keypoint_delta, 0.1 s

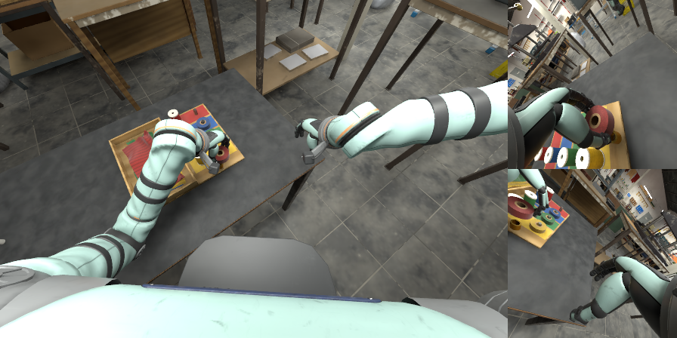R 133 421 279, 0 100 0, -27 0 96, 65, tips 13 0 105, 18 78 106, 4 78 106. L -104 475 288, 0 100 -1, -41 -1 -91, 44, tips 13 -10 105, 18 -67 105, 3 -67 105. Base. Camera 582, -1 90 44, 100 1 0

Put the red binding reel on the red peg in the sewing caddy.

R500500500501499495498499504t500499500i500500500m500500500 L480500536510500515491499490t501483498i499511498m500506498 B500500500
